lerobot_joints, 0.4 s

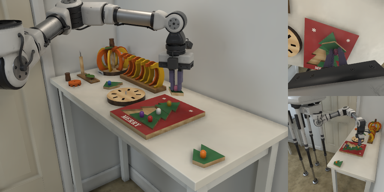R joints -54 105 95 97 76 83 97, 768 51 102, 1 0 -100, 66 -75 1, 15. Torso joints 607. Base. Camera 285 -759 450, 37 85 -38, 91 -42 -4
{"j1.pos": -54.1, "j2.pos": 104.9, "j3.pos": 94.9, "j4.pos": 96.7, "j5.pos": 76.0, "j6.pos": 83.0, "j7.pos": 97.5, "grip.pos": 13, "t1.pos": 607.4, "forward.pos": 0.0, "left.pos": 0.0, "turn_left.pos": 0.0}

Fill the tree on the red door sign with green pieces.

{"j1.pos": -72.3, "j2.pos": 109.3, "j3.pos": 93.5, "j4.pos": 119.5, "j5.pos": 74.3, "j6.pos": 77.8, "j7.pos": 69.4, "grip.pos": 0, "t1.pos": 606.4, "forward.pos": -0.1, "left.pos": 0.0, "turn_left.pos": 0.0}
